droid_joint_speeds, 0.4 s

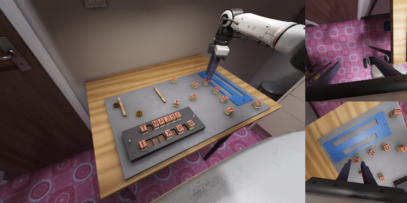R joints 96 60 -97 56 -86 90 122, 516 -543 76, 0 0 -100, -80 60 1, 38. L joints 66 72 -46 123 96 -112 51, 350 330 140, 0 0 -100, 0 -100 0, 128. Torso joints 291. Base. Head -25 47. Camera 142 -34 460, 62 -29 -73, -42 -91 0

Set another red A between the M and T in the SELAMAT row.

[-0.06, 0.01, 0.00, 0.01, 0.00, -0.07, 0.06, 0.70, 0.00, 0.00, 0.00, 0.00, 0.00, 0.00, 0.00, 0.00, 0.000, 0.000, 0.000, 0.000, 0.00, 0.00]
